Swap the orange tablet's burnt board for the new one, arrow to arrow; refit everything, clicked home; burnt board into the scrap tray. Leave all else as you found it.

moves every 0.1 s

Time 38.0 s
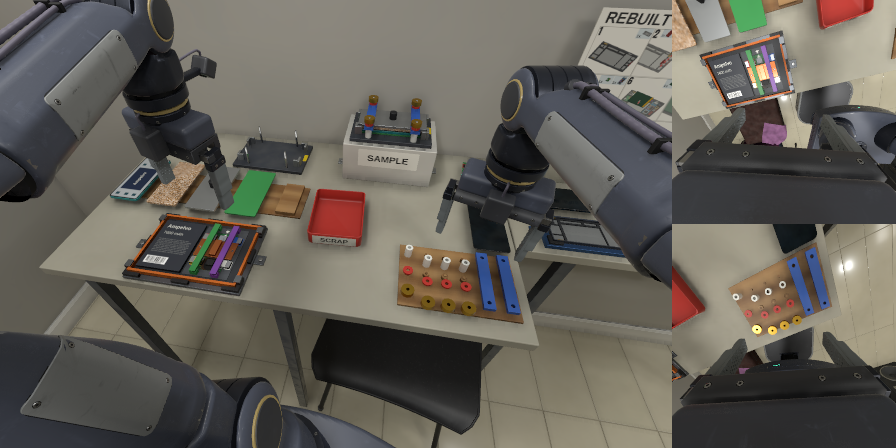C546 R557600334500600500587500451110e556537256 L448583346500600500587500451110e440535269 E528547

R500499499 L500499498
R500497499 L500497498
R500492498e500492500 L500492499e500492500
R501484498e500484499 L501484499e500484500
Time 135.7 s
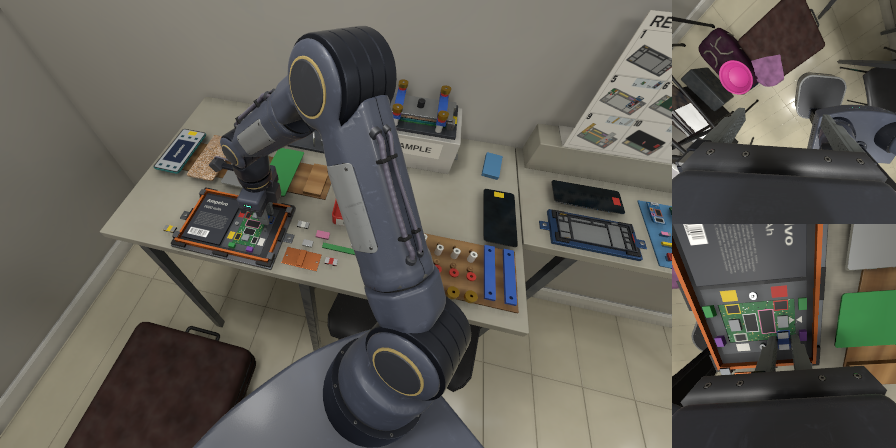C555 R460663368500600500525500597020e503550331 L373580236500600500581500558110e439532195 E464556

R501490500
R505487499
R513485498
R526487497
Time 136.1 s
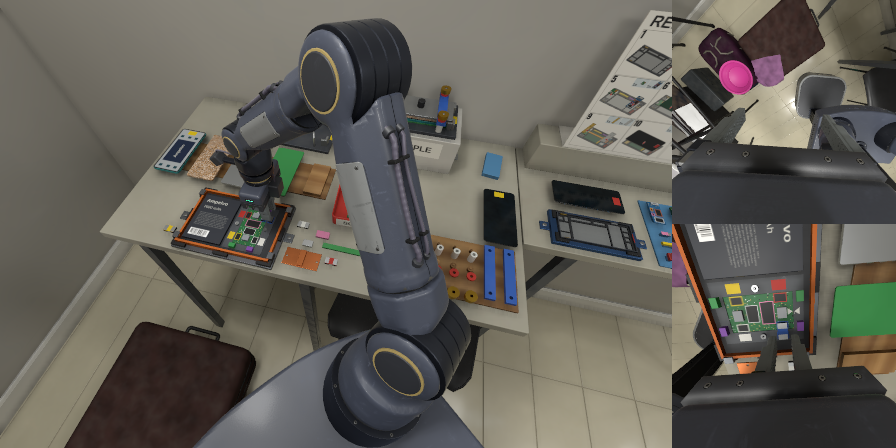C555 R463658367500600500525500597020e506548329 L373580236500600500581500558110e439532195 E464556

R539492496
R544501495
R541511495
R530518496
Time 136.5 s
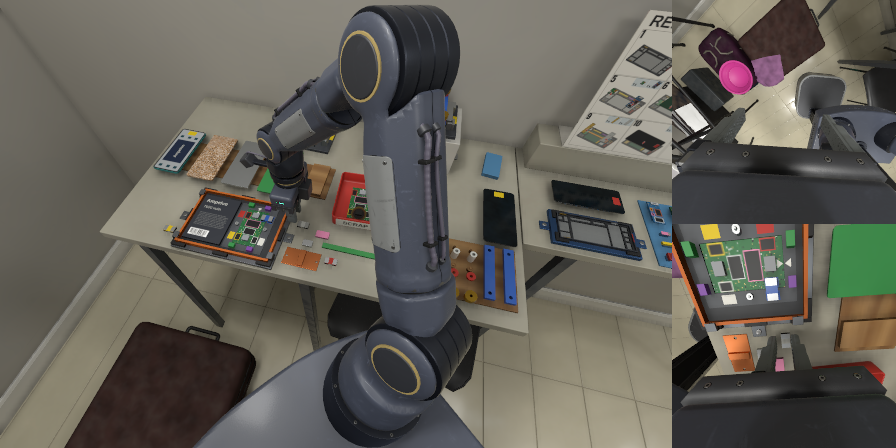C555 R479660365500600500525500597020e516543327 L373580236500600500581500558110e439532195 E464556

R517520498
R506515499
hold
hold
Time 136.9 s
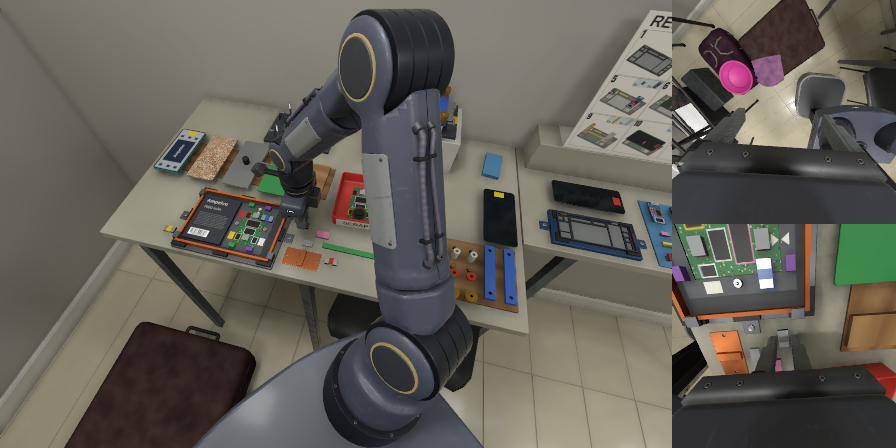C555 R482665365500600500525500597020e516545329 L373580236500600500581500558110e439532195 E464556

hold
hold
R500503499
R500506499
R501507499
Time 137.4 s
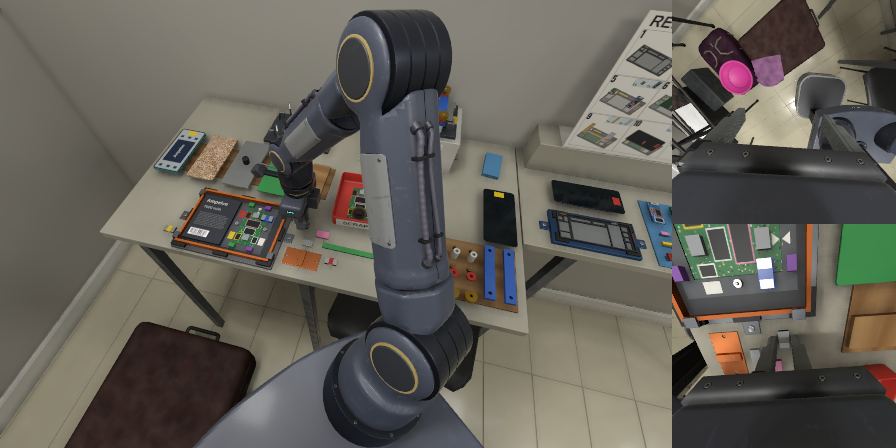C555 R482666365500600500525500597020e515546330 L373580236500600500581500558110e439532195 E464556

R501505500
R501503500
hold
hold
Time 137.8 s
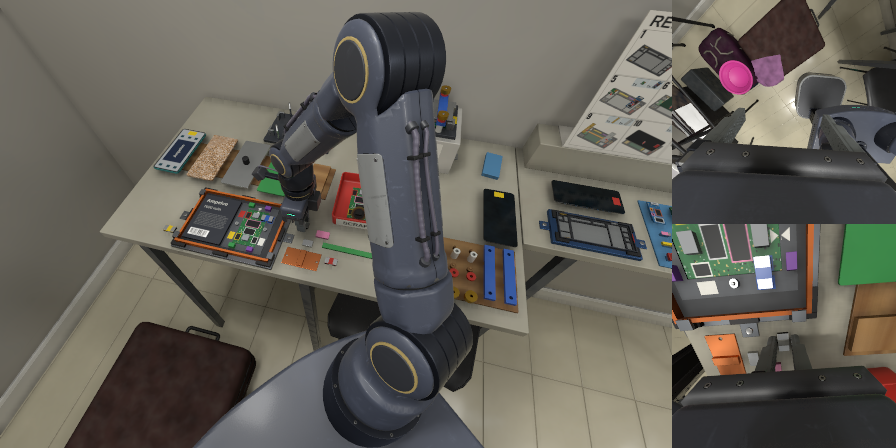C555 R482668365500600500525500597020e514547331 L373580236500600500581500558110e439532195 E464556

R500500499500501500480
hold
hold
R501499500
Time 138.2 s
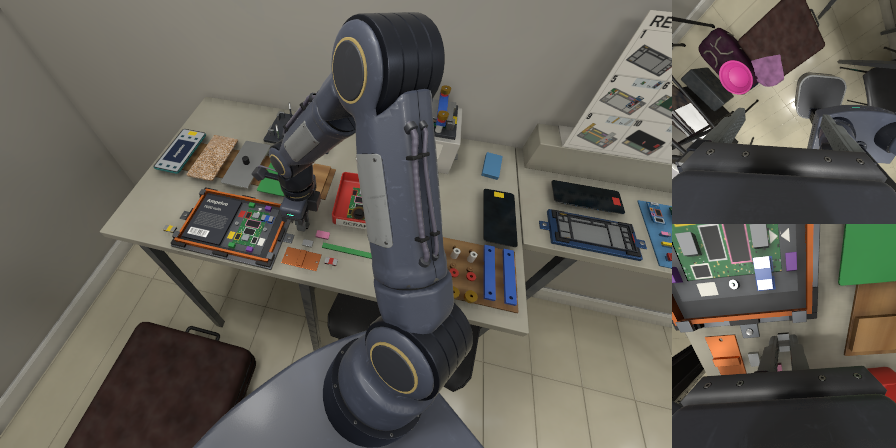C555 R482668365500600500526500597015e514547331 L373580236500600500581500558110e439532195 E464556

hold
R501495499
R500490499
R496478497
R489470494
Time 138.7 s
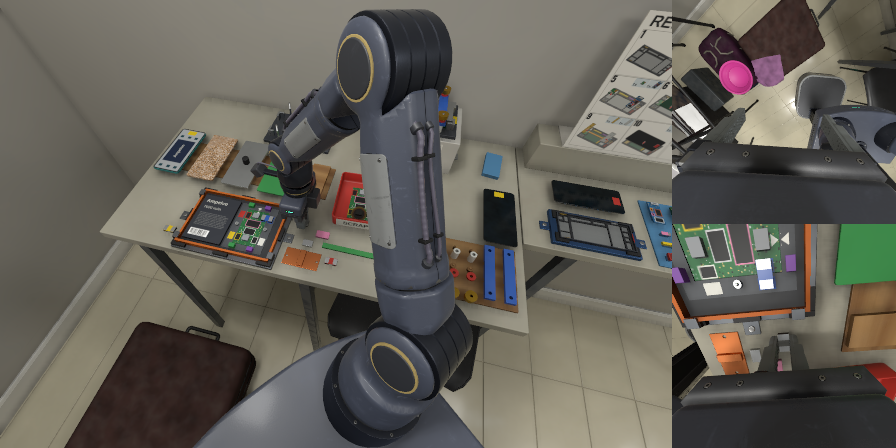C555 R481664365500600500526500597016e516545329 L373580236500600500581500558110e439532195 E464556

R474474485
R460486478
R451497474
R451503474
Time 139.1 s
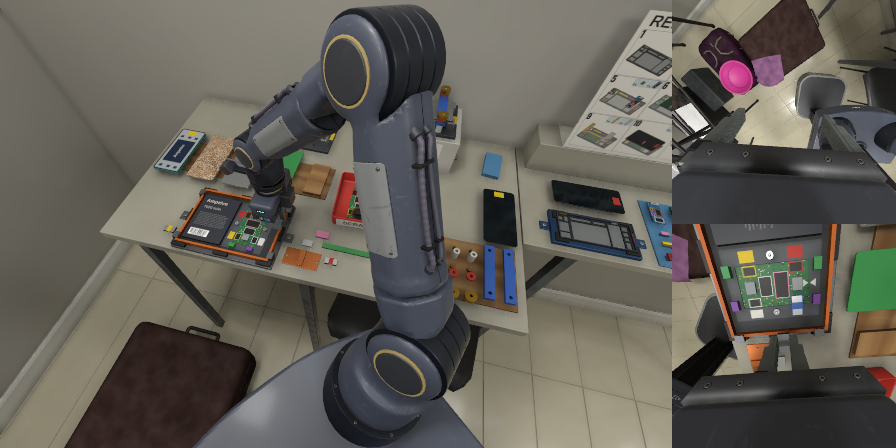C555 R469657359500600500526500597015e510543324 L373580236500600500581500558110e439532195 E464556

R465511480
R480515488
R493512496
hold
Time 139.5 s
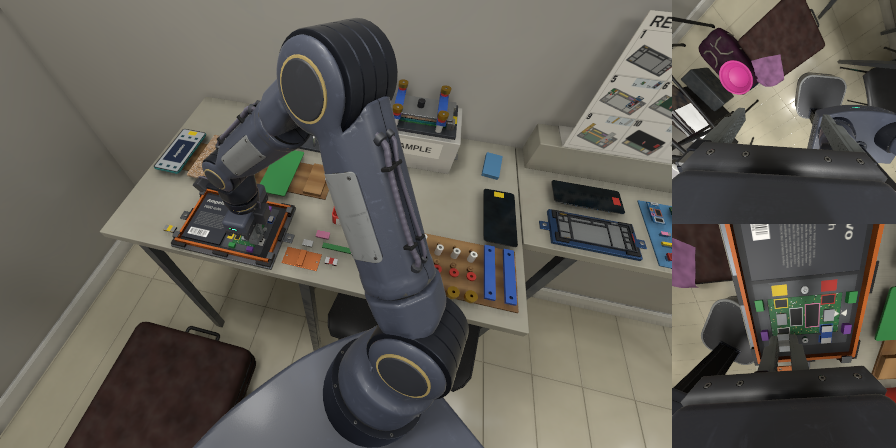C555 R456662352501600500526500597015e501546324 L373580236500600500581500558110e439532195 E464556

hold
hold
R501502500
R501505500
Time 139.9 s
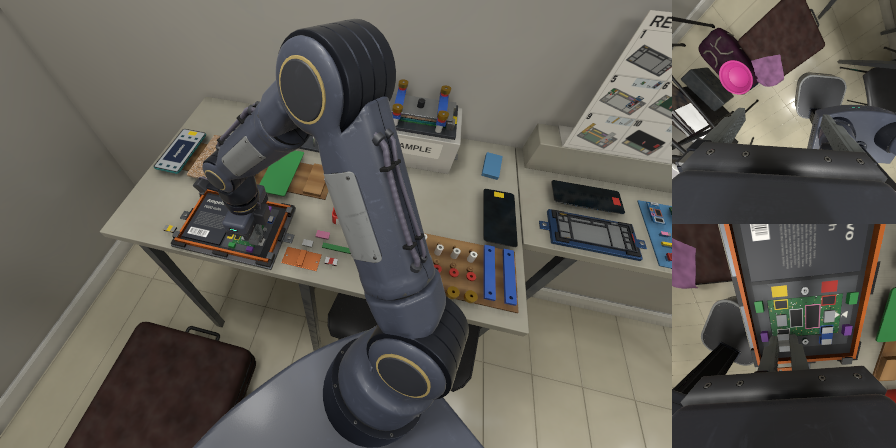C555 R456662352500600500526500597015e501546325 L373580236500600500581500558110e439532195 E464556

R501506500
R501505500
R501505500
R501507500
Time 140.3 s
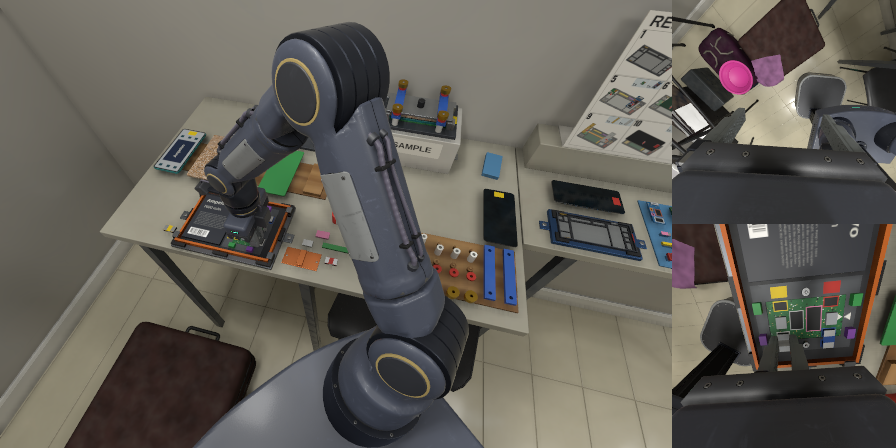C555 R456665352500600500526500597015e500547325 L373580236500600500581500558110e439532195 E464556

R501508500
R501509500
R501511499
R502512499
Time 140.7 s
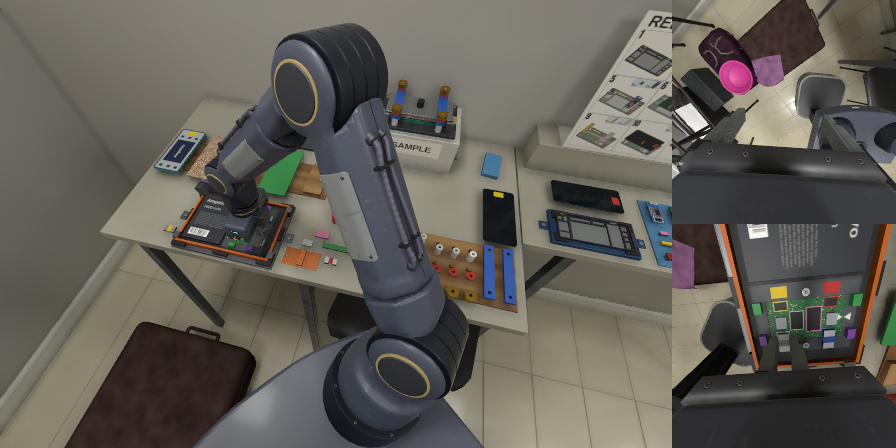C555 R455665353500600500526500597015e499547326 L373580236500600500581500558110e439532196 E464556

hold
R501511500
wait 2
R501507500
R501504500
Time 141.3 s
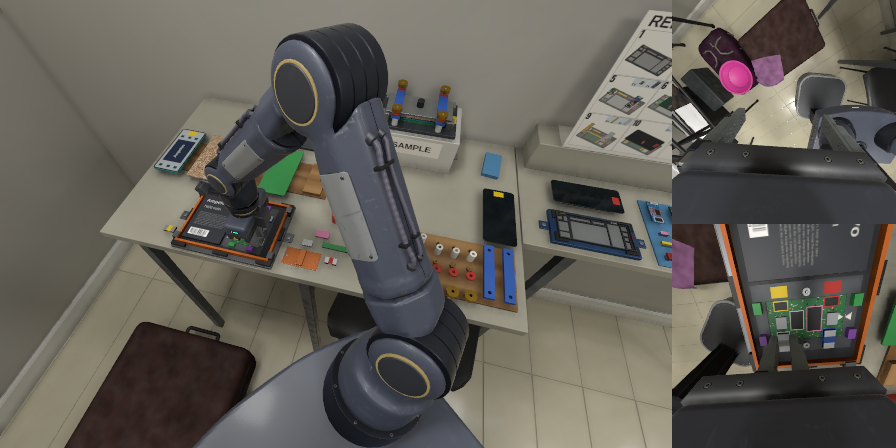C555 R455665353500600500526500597015e499547326 L373580236500600500581500558110e439532196 E464556

R501501500
R501498500
hold
hold
R501498500501500500510
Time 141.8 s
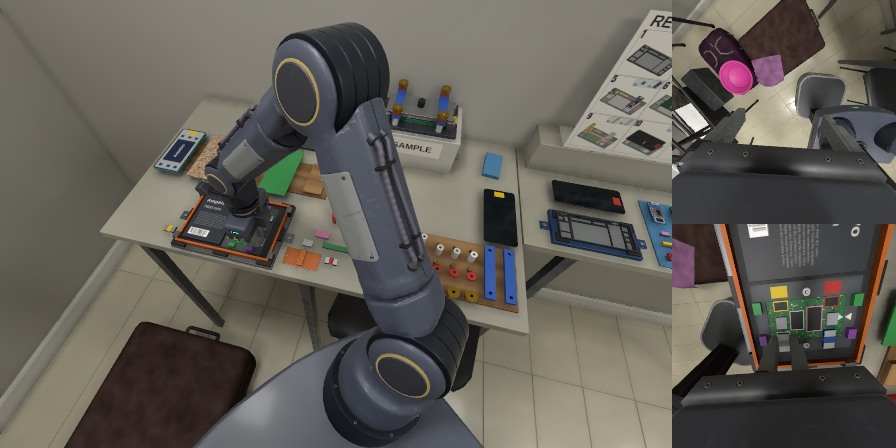C555 R456665352500600500526500597015e500547325 L373580236500600500581500558110e439532195 E464556

R501498500501500500505
hold
hold
hold
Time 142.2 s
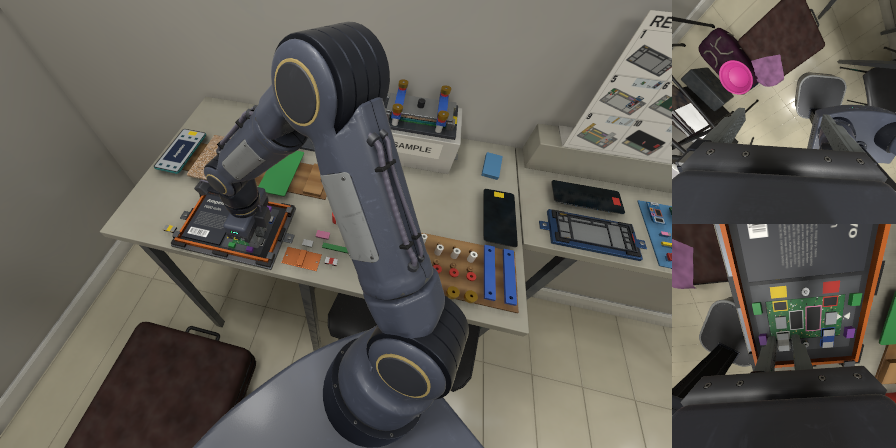C555 R456664352501600500526499597020e500547325 L373580236500600500581500558110e439532195 E464556

hold
R501499499
R501497499
R501494499
R501491500
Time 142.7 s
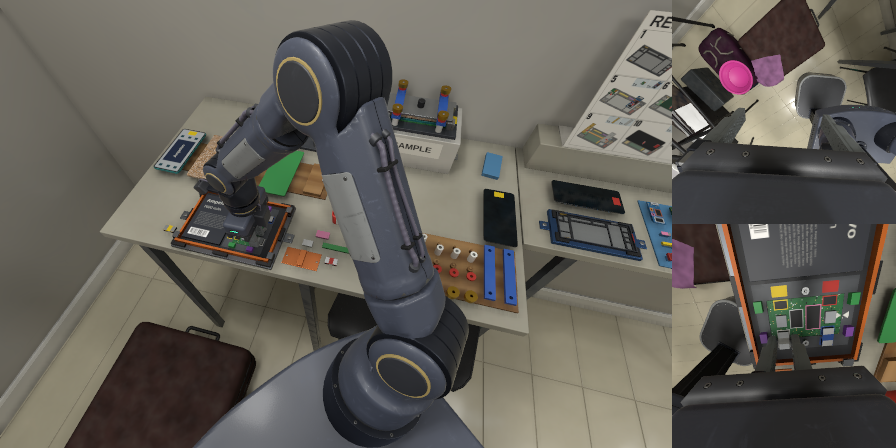C555 R456663352501600500526499597020e500546325 L373580236500600500581500558110e439532195 E464556

R502489500
R510486497
R521484493
R534488490
